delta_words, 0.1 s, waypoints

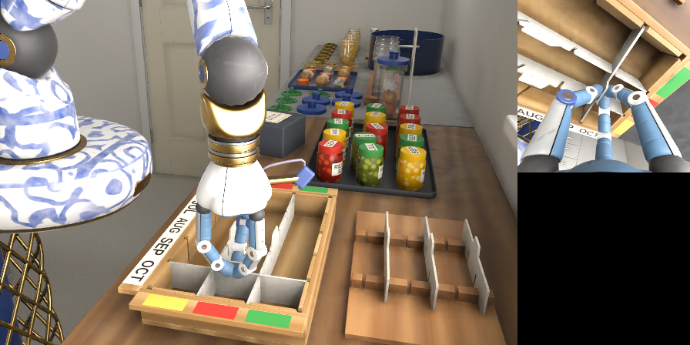R -30 368 562, -1 100 1, -25 1 -97, 0, tips 0 -10 146, 6 4 146, -6 4 146. Base. Camera 427, 0 39 92, 100 0 0

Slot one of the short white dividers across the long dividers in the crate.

R down 1 close 1t500503499i498498498m502498498 B501500500
